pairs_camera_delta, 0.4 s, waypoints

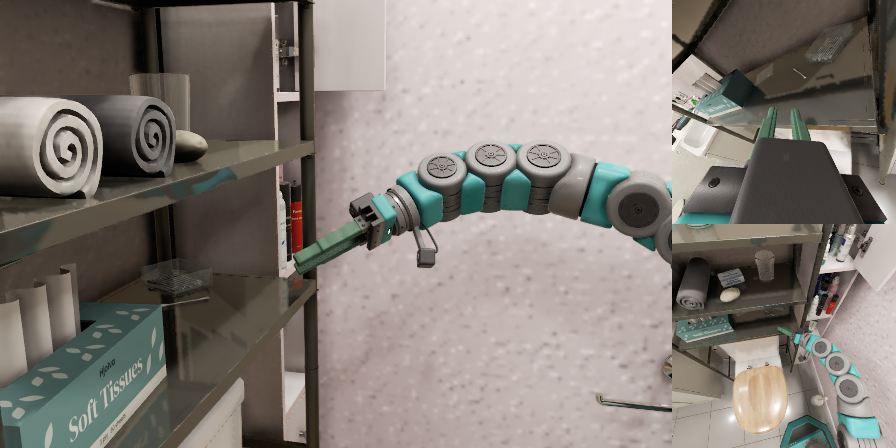R -45 52 847, -86 45 -25, -2 45 89, 20. Camera 1224, -1 -98 -21

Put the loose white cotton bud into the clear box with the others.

position x=-72 y=-11 z=-3 rotation rx=+23.5 ry=-7.8 rz=+3.6
